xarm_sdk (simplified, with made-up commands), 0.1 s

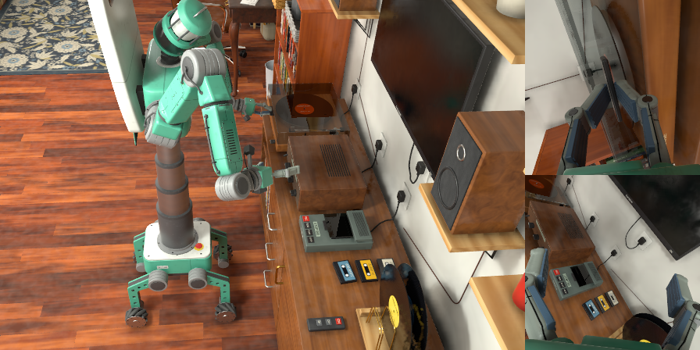R 386 -511 551, 70 67 -26, 71 -60 37, 116. L 470 450 105, 97 0 -25, -25 0 -97, 9. Base. Camera 185 -1686 1555, 9 75 -66, 100 -9 4
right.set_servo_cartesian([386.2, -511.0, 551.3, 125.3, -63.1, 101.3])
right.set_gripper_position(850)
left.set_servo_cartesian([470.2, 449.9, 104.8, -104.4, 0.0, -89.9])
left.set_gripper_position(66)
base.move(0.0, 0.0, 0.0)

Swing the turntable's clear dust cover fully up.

right.set_servo_cartesian([386.3, -510.8, 551.4, 125.3, -63.1, 101.3])
left.set_servo_cartesian([470.3, 450.0, 104.9, -104.4, 0.0, -89.9])
left.set_gripper_position(0)
base.move(0.0, 0.2, 0.0)
